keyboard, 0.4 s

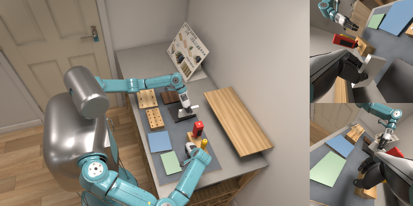R 184 1097 521, 0 100 0, -9 0 100, 30, tips 15 25 125, 21 69 125, 4 69 126. L 213 1087 832, 36 93 11, -26 -1 97, 10, tips 15 -34 125, 20 -59 126, 4 -60 125. Base. Camera 1219, 0 78 63, 100 0 0

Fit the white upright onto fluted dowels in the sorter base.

R> d1 L> x10 B 0 71 -0.1
